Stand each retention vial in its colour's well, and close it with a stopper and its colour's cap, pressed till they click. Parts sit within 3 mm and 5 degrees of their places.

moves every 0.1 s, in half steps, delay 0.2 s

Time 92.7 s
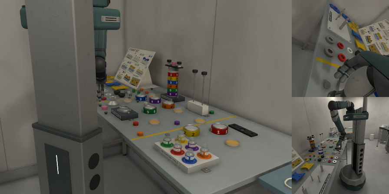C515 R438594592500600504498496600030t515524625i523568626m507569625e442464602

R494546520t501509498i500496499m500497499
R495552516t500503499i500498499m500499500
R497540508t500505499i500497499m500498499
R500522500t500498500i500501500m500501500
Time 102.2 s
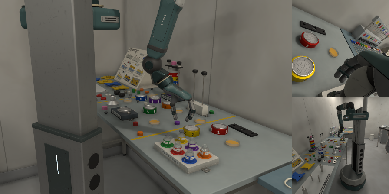C515 R535583488503600498594496467031t515523625i524569625m507569626e522445487

R476500618498462500500
R470500616498462500500
R462502613500462500500
R456502611500462502500
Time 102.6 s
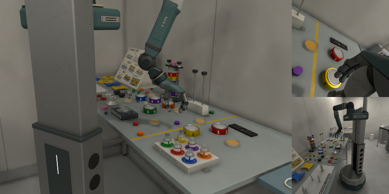C515 R531583511504600497600496493030t515524625i524569625m507569626e528447506

R447500606500460502500
R437500601500460500500
R426500592500460500500
R419500581500460500500
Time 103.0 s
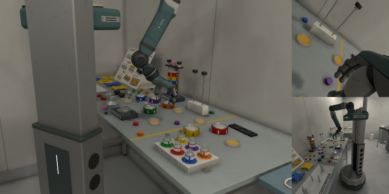C515 R521583533504600496598497521030t515524625i524569625m507569626e528450528

R412500569500462500500
R402502560500460500500
R398502547498460500500
R395502535498460500500
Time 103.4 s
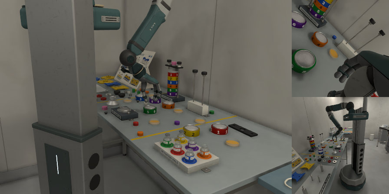C515 R502583549505600497586497550030t515524625i524569625m507569626e520457555

R398500523500462500500
R402500518500462500500
R410500514500460502500
R418502515498460500500
